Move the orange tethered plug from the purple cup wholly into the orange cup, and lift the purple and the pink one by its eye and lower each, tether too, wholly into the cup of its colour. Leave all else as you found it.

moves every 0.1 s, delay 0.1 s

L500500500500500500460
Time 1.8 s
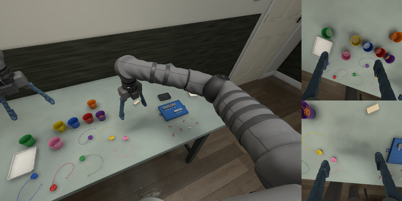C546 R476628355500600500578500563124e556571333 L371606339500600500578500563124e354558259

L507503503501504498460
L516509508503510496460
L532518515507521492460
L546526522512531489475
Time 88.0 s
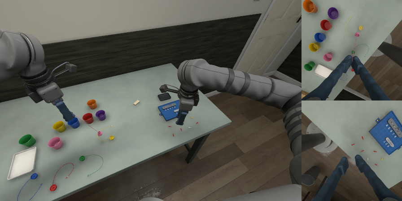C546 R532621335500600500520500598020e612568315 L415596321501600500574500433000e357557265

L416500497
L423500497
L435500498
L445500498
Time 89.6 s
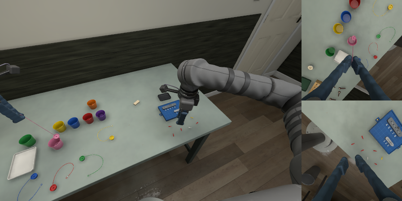C546 R532621335500600500520500598020e612568315 L375596319500600500575500433000e349557244

hold
hold
hold
hold
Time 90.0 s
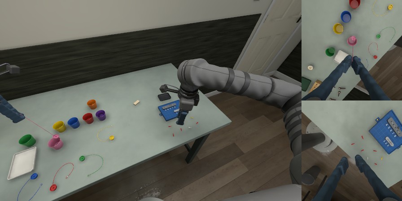C546 R532621335500600500520500598020e612568315 L375596319500600500575500433000e349557244

hold
hold
hold
hold
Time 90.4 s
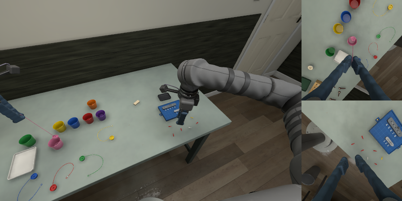C546 R532621335500600500520500598020e612568315 L375596319500600500575500433000e349557244

hold
hold
hold
hold
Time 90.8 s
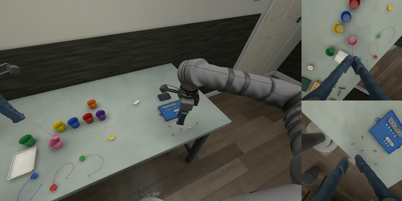C546 R532621335500600500520500598020e612568315 L375596319500600500575500433000e349557244

hold
hold
hold
hold
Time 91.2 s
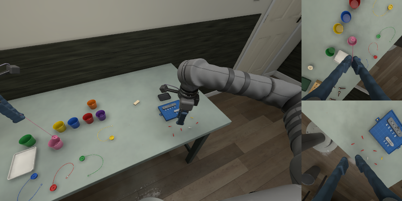C546 R532621335500600500520500598020e612568315 L375596319500600500575500433000e349557244

hold
hold
hold
hold
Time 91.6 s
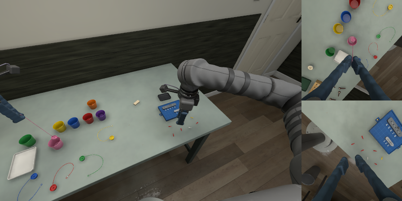C546 R532621335500600500520500598020e612568315 L375596319500600500575500433000e349557244

hold
hold
hold
hold
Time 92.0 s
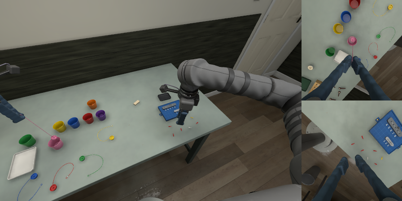C546 R532621335500600500520500598020e612568315 L375596319500600500575500433000e349557244

hold
hold
hold
hold
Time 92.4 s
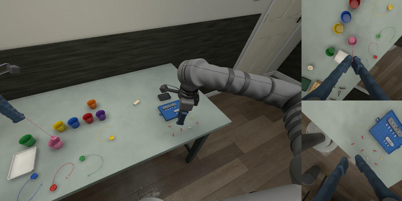C546 R532621335500600500520500598020e612568315 L375596319500600500575500433000e349557244

hold
hold
hold
hold
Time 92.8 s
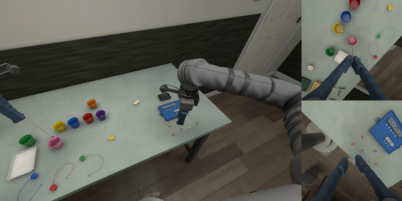C546 R532621335500600500520500598020e612568315 L375596319500600500575500433000e349557244

hold
L498501499
L497502497
L496503496
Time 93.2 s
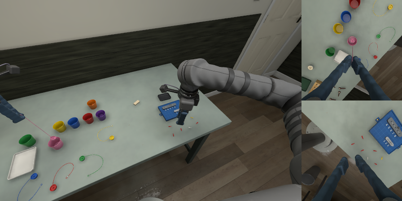C546 R532621335500600500520500598020e612568315 L375596319500600500575500433000e349557244

L496503496
L495503496
L495503496
L495503496
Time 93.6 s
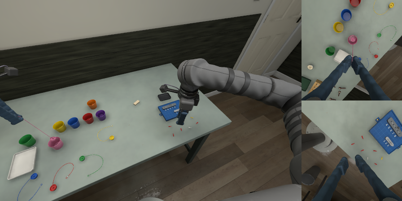C546 R532621335500600500520500598020e612568315 L373598318500600501575500433000e348557242

L496504496
L497511497
L498520498
L499527499e500513496
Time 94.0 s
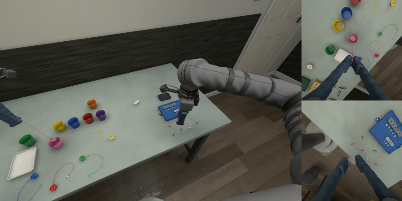C546 R532621335500600500520500598020e612568315 L372601317500600500575500433000e348558240

L499530500
L500531500
L500532500
L501532500
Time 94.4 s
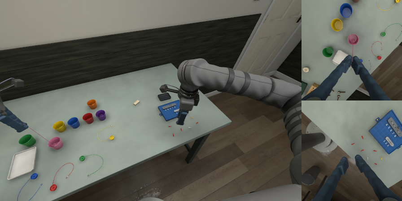C546 R532621335500600500520500598020e612568315 L372610317500600500575500433000e348561239

L500532500
L500530500
L500527500
L500519500
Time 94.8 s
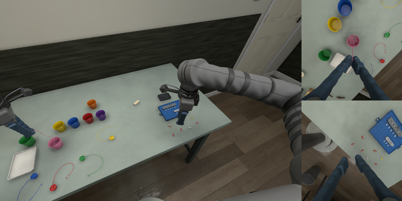C546 R532621335500600500520500598020e612568315 L372621317500600500574500433000e349566237

hold
hold
hold
hold
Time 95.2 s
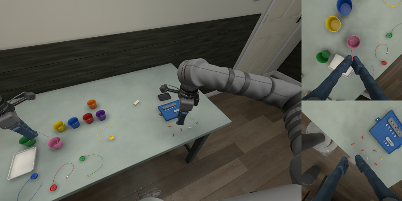C546 R532621335500600500520500598020e612568315 L372624317500600501575500433000e349566237

hold
hold
hold
hold
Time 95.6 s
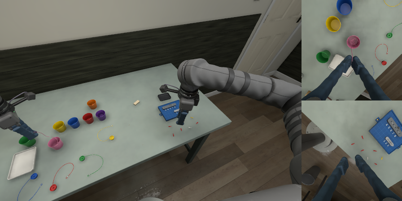C546 R532621335500600500520500598020e612568315 L372624317500600500575500433000e349566237

L497505500
L495510500
L495515500
L497518500
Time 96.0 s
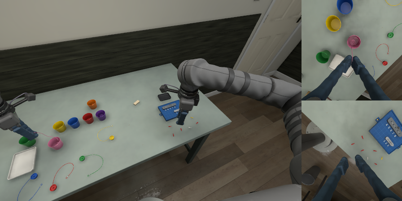C546 R532621335500600500520500598020e612568315 L371625317500600500575500433000e349567236

L499519500
L499519500
L500513500
L500507500
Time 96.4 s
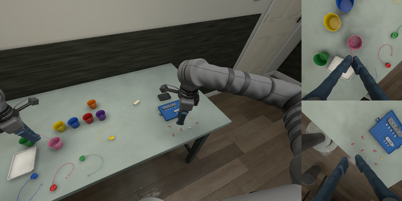C546 R532621335500600500520500598020e612568315 L370632317500600500575500433000e349569236

hold
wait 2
L504503503
L509506506
L512511509
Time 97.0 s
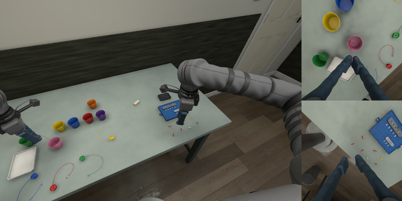C546 R532621335500600500520500598020e612568315 L371633317500600500575500433000e349570237

L512513509
L510515508
L509517506
L508518505
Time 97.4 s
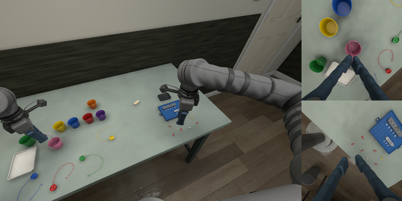C546 R532621335500600500520500598020e612568315 L375637320500600500575500433000e351573240

L507519504
L505518503
L503516502
L502511502500500500500
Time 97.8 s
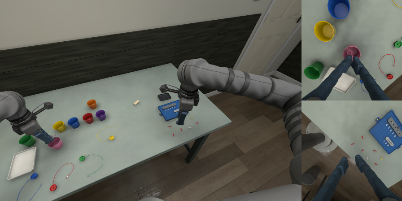C546 R532621335500600500520500598020e612568315 L377643321500600500575500433000e352576241

hold
hold
hold
hold
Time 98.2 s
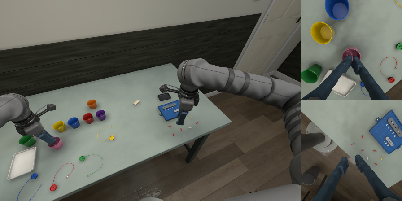C546 R532621335500600500520500598020e612568315 L377645322500600500574500433000e352577242

hold
L500502502
L501505503
L501508504
L501510502
L500511501
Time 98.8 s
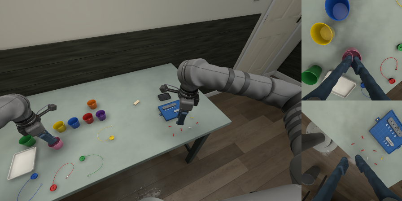C546 R532621335500600500520500598020e612568315 L377647322500600500575500433000e353578242

L501510500
L500507500
L500503500500500500510
hold
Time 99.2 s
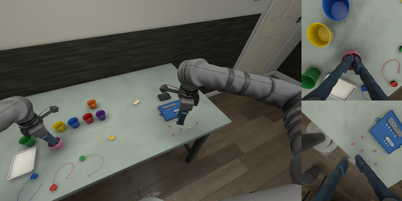C546 R532621335500600500520500598020e612568315 L378650322500600500574500433000e353579243

L500499500
L500493500
L500486500500500500504
L500480500
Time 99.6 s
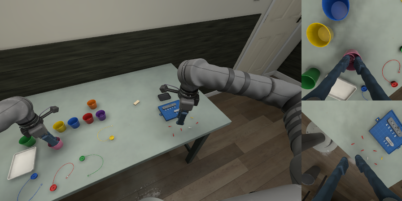C546 R532621335500600500520500598020e612568315 L378650322500600500575500433013e353579243

L500477501
L500477501500500500495
L500479500
L500485500
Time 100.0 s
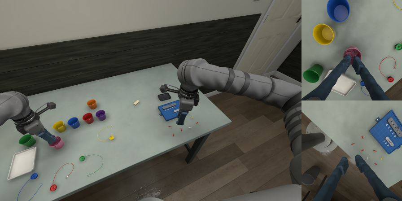C546 R532621335500600500520500598020e612568315 L378643323500600500574500433005e352576243

hold
hold
hold
hold
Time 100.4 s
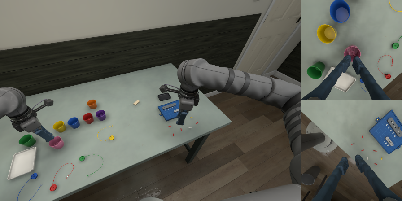C546 R532621335500600500520500598020e612568315 L378639323500600500575500433005e352575243

hold
hold
hold
hold
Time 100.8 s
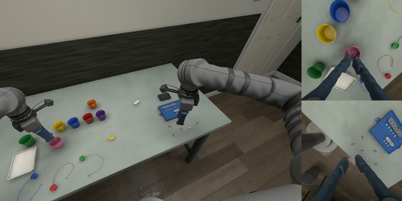C546 R532621335500600500520500598020e612568315 L378639323500600500575500433005e352575243

hold
hold
hold
hold
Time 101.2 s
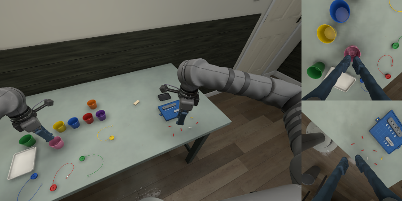C546 R532621335500600500520500598020e612568315 L378639323500600500575500433005e352575243

hold
hold
hold
hold
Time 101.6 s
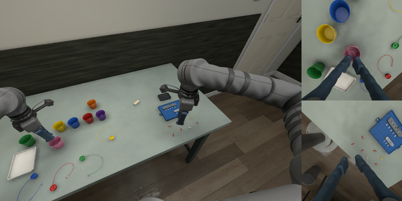C546 R532621335500600500520500598020e612568315 L378639323500600500575500433005e352575243

hold
hold
hold
hold
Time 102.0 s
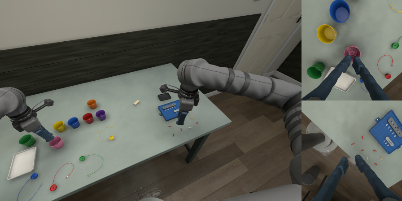C546 R532621335500600500520500598020e612568315 L378639323500600500575500433005e352575243

hold
hold
L501491498500500500540
L503481495500500500540
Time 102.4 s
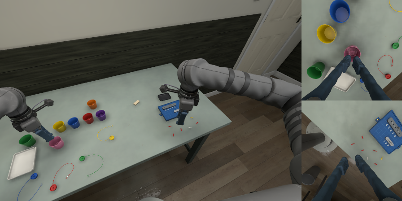C546 R532621335500600500520500598020e612568315 L378639323500600500575500433005e352575243

L507470487500500500540
L513464479500500500540
L517465471499500500540
L520469468499500500528
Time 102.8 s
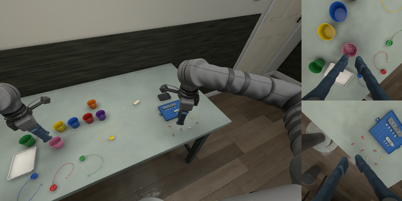C546 R532621335500600500520500598020e612568315 L380631319500600500575500433032e350571241

L518478470
L515485476
L509492484
hold
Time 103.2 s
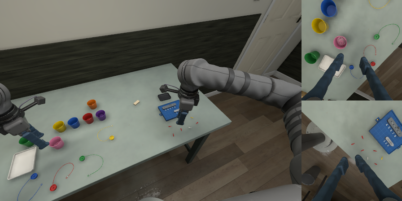C546 R532621335500600500520500598020e612568315 L385622310499600500575501433045e348565235

hold
hold
hold
hold
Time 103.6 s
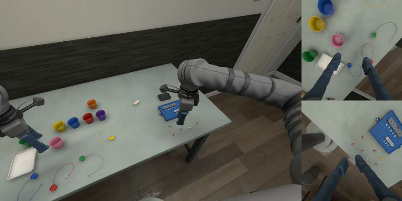C546 R532621335500600500520500598020e612568315 L387622308500600500575500433060e348564234

hold
hold
hold
hold
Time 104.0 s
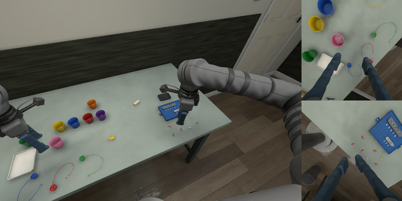C546 R532621335500600500520500598020e612568315 L387622308500600500575500433060e348564234

hold
hold
hold
hold
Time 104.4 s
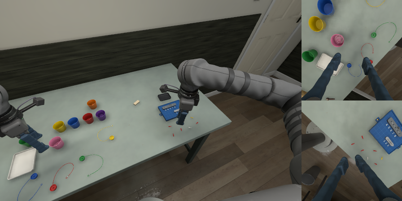C546 R532621335500600500520500598020e612568315 L387622308500600500575500433060e348564234

done
